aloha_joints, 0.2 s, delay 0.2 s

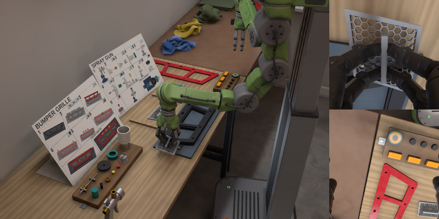R joints 72 -51 85 77 122 145 -39, 173 -474 217, 0 0 -100, 0 100 0, 126, tips 18 -74 147, 18 74 147, -18 74 147, -18 -74 147. L joints 8 -11 31 81 136 125 -60, 443 252 74, 0 1 -100, 99 -13 0, 1, tips 18 8 146, 18 -9 146, -18 -9 146, -18 9 146. Torso joints 831. Base. Camera 225 1590 1209, 14 -80 -58, -99 -17 0
[0.145, -0.191, 0.539, 1.405, 2.369, 2.180, -1.043, 0.01, 0.018, 0.008, 0.146, 0.018, -0.009, 0.146, -0.018, -0.009, 0.146, -0.018, 0.009, 0.146, 1.249, -0.892, 1.489, 1.342, 2.136, 2.525, -0.682, 1.00, 0.018, -0.074, 0.147, 0.018, 0.074, 0.147, -0.018, 0.074, 0.147, -0.018, -0.074, 0.147, 0.831, 0.000, 0.000, 0.000]

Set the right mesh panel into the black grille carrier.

[-0.121, -0.288, 0.539, 1.515, 2.360, 2.206, -0.825, 0.00, 0.018, -0.015, 0.131, 0.018, 0.024, 0.124, -0.018, 0.025, 0.123, -0.018, -0.027, 0.123, 1.250, -0.892, 1.490, 1.342, 2.137, 2.526, -0.683, 1.00, 0.018, -0.074, 0.147, 0.018, 0.074, 0.147, -0.018, 0.074, 0.147, -0.018, -0.074, 0.147, 0.831, 0.000, 0.000, 0.000]
